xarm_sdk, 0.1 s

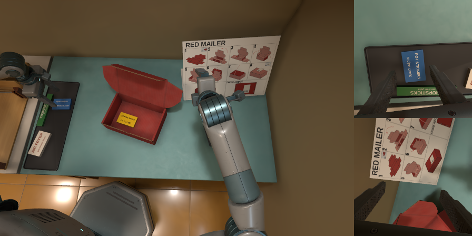R 759 -235 1092, 58 33 -74, -61 -43 -67, 115. L 522 389 890, 0 -1 -100, -88 -48 0, 70. Base. Camera 394 -320 1759, 31 15 -94, 44 -90 0
right.set_servo_cartesian([759.1, -234.7, 1092.3, -138.1, -2.6, -57.5])
right.set_gripper_position(762)
left.set_servo_cartesian([522.2, 388.8, 890.3, 179.9, -0.4, -61.6])
left.set_gripper_position(467)
base.move(0.0, 0.0, 0.0)

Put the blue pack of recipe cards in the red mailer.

right.set_servo_cartesian([759.2, -234.6, 1092.4, -138.1, -2.6, -57.5])
left.set_servo_cartesian([520.5, 394.8, 888.1, 179.9, 0.0, -60.6])
base.move(-0.1, 0.1, 0.0)
